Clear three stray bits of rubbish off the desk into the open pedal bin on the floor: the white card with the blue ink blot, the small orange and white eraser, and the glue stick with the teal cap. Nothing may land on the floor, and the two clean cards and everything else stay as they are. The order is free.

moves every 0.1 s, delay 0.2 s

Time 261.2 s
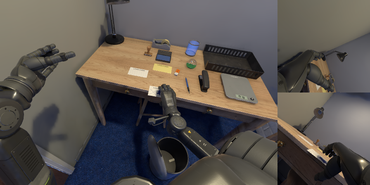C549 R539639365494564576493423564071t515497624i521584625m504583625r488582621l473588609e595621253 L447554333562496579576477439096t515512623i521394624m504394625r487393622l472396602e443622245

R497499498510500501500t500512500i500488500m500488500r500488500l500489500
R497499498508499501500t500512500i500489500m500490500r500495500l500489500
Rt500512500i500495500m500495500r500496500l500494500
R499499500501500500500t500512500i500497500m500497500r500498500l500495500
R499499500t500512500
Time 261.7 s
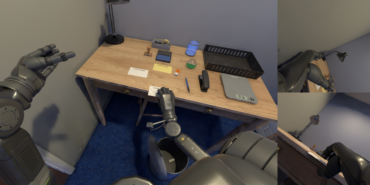C549 R537638365492551586495414550034t515515624i521564626m504564625r488564621l472569610e589624249 L447554333562496579576477439096t515512623i521394624m504394625r487393622l472396602e443622246

Rt500502500i500498500m500498500
Rt500501500i500498500m500498500r500499500l500498500
Rt500505500i500494500m500495500r500495500l500494500
Rm500495500
Rt500506500i500494500m500495500r500495500l500494500
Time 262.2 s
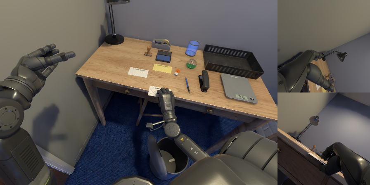C549 R537638365492550586495413550019t515527625i520561626m504561625r488562621l472563610e589624249 L447554333562496579576477439096t515512623i521394624m504394625r487393622l472396602e443622246

Rt500506500i500494500m500494500r500495500l500494500
Rt500505500m500495500r500495500
Rt500506500r500495500
Rt500506499
R499498500t500506498i500494498m500498499r500495500l500496500
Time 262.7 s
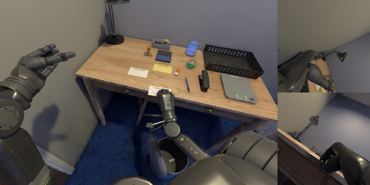C549 R537638365492550586495413550001t515536625i521552626m504552626r488554622l472554610e589624249 L447554333562496579576477439096t515512623i521394624m504394625r487393622l472396602e443622245

R499492500t501510496i500490497m500496498
R499484499t502516494i499487495m500494497r500497500
R499474498
R499468498t502517493i499491496r501497498
R499468499
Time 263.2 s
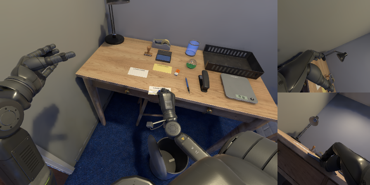C549 R537635365492550586495413550000t515539624i521549625m504550625r487548622l472550610e589624249 L447554333562496579576477439096t515512623i521394624m504394625r487393622l472396602e443622245

R499473499t502518493
R499483500r500499500
hold
hold
hold
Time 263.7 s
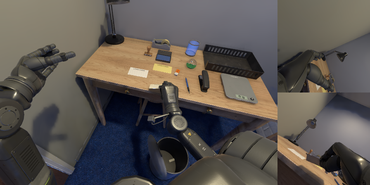C549 R537621364492550586495413550000t515538624i521548625m504549625r488547621l472549610e591623249 L447554333562496579576477439096t515512623i521394624m504394625r487393622l472396602e443622245

R501497485498498500500i499493497r500497499
R503495469495496500500e522482480
R505496454492494499500e532471470
R508500449491493499500e532463464
R513512452489492499500e528460459
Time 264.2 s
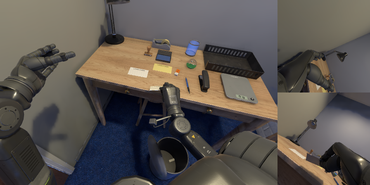C549 R538620358490553584494415552000t515538624i522548625m504549625r487547622l472549610e595620245 L447555333562496579576477439096t515512623i521394624m504394625r487393622l472396602e443622245

R518526461488491499500e519463459
R523539472489491499500e505474463
R524544482491492499500e491489468
R521541489492494499500e479503471
R517534493492496499500e458520469
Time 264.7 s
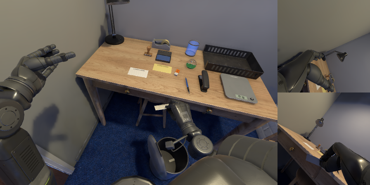C549 R545630337480567571484426565000t515538624i522548625m504549625r487547622l472549610e606603226 L447555333562496579576477439096t515512623i521394624m504394625r487393622l472396602e442622246

R515530493493496499500e442527470
R515533491493495499500e451523481
R519541489492493499500e475514495
R522548489491493499500e497506506
R522551489491493499500i498493497r501497498e512502513
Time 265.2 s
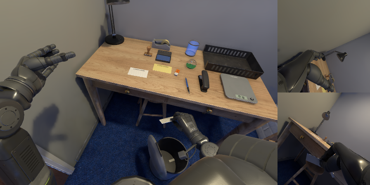C549 R555650331475576559476436573000t515538624i522548625m504549625r487547622l472549610e585611212 L447554333562496579576477439096t515512623i521394624m504394625r487393622l472396602e443622246

R521552489490493499500e516502517
R520552488490492499500e517503520
R518551489493494499500e506508519
R517553488e491516517
R515554488e479522517
